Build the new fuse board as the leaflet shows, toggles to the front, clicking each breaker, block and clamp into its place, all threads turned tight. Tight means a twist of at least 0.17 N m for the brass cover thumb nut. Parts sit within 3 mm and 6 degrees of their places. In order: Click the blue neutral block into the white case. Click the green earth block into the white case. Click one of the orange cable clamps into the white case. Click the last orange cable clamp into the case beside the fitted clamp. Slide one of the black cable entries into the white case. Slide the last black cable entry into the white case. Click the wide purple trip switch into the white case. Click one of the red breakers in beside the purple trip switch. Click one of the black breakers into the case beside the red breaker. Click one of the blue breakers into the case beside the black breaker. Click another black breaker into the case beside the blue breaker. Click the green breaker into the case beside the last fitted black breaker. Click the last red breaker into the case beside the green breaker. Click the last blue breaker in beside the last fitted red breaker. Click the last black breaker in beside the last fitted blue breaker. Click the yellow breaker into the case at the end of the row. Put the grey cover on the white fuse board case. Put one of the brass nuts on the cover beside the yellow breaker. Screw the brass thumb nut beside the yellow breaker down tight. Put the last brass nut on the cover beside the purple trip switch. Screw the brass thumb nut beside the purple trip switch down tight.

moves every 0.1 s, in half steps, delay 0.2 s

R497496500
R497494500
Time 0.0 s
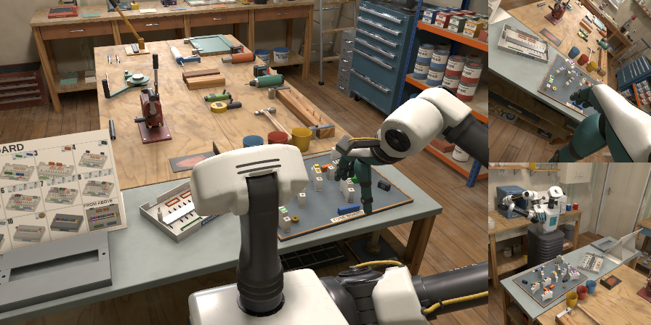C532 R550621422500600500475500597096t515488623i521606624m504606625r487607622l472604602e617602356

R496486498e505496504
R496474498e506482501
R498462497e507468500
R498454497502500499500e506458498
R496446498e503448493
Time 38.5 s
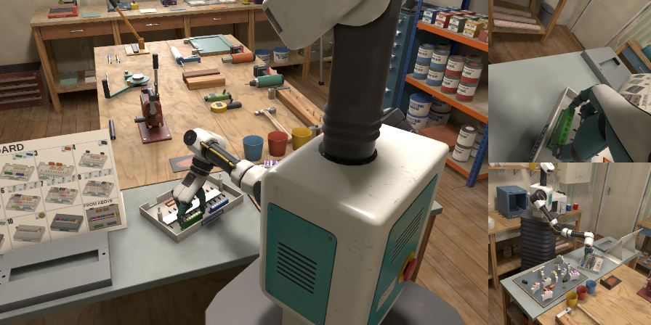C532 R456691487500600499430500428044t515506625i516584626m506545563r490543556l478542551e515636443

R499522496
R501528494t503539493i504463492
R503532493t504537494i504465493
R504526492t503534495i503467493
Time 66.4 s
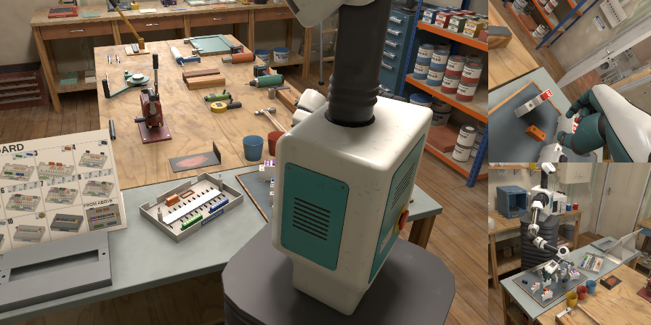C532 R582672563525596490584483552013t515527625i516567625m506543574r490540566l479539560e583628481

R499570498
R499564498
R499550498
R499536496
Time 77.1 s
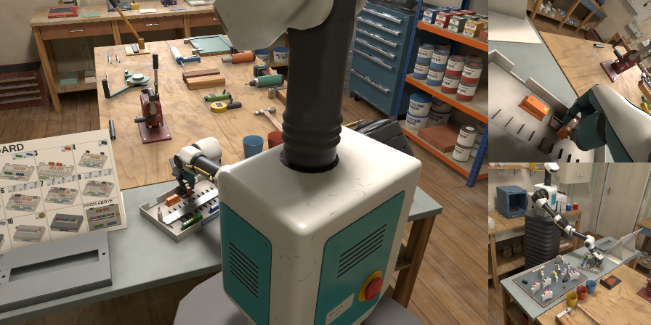C532 R447693526501599511428493569000t499540621i519551623m506545562r490543556l478542551e503628438

hold
R500486497
R500476497
R500478497
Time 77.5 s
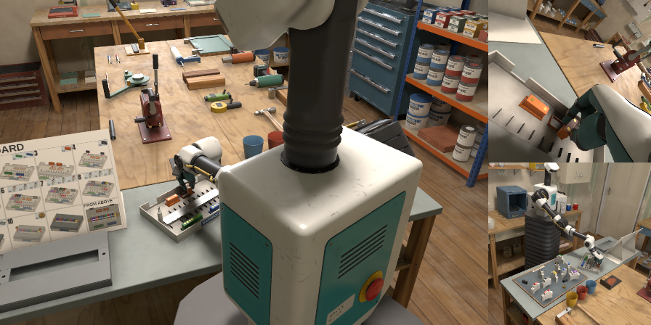C532 R447693526501599511428493569000t499540621i519551623m506545562r490543556l478542551e503628438

hold
hold
R499496496
hold
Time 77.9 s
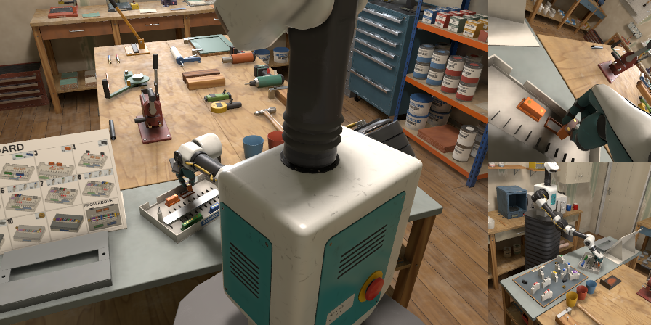C532 R448690526501599511428493569000t499540621i519551623m506545562r490543556l478542551e504629437

hold
R500500497494492509500
R500504500487486516500
R503510500489488515500
R500514500494494509500
R499518496
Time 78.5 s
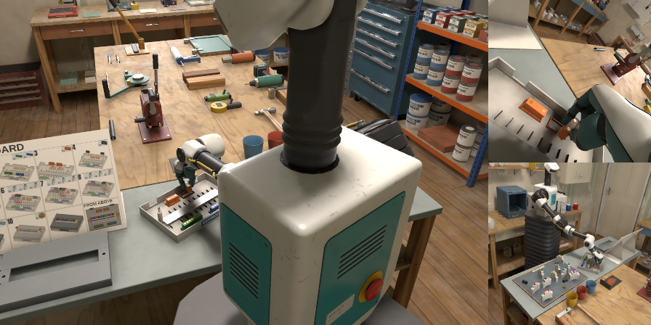C532 R447691526496600507425492566000t499540621i519551623m506545562r490543556l478542551e505628439

R498516497
R501520494
R503524493
R503524493
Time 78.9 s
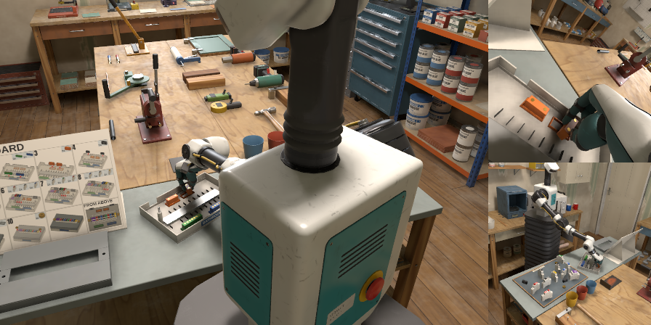C532 R447693527491600504424491564000t499540621i519551623m506545562r490543556l478542551e505624442

hold
hold
hold
hold
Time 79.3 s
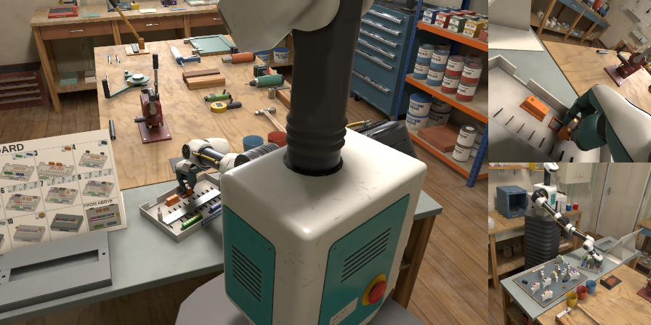C532 R447694527490599505424489564000t498540621i519550622m506545562r490543556l478542551e504620444

R501514492
R501504492
R501496494
R501490494
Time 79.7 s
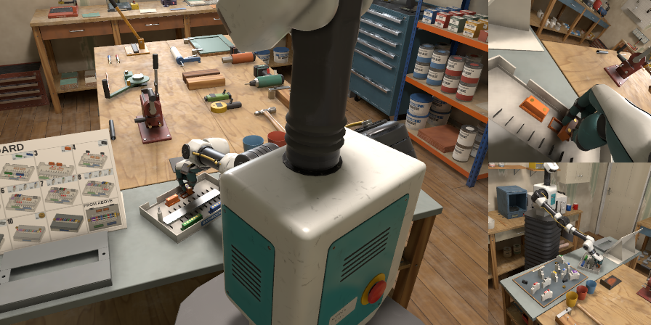C532 R447694527491599505424490564000t498540621i519550622m506545562r490543556l478542551e504621444

R501490494
hold
hold
hold
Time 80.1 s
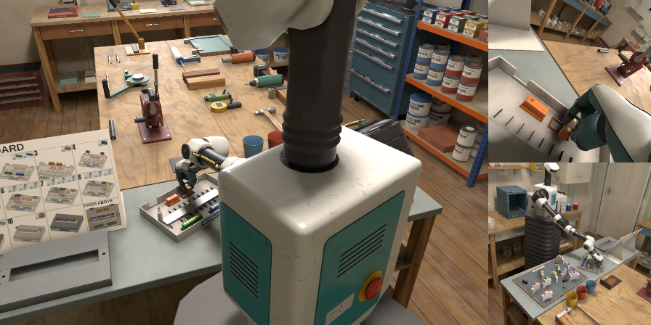C532 R447693527492600504424491564000t498540621i519550622m506545562r490543556l478542551e505625442

hold
R499484496
R501474494
R501478494
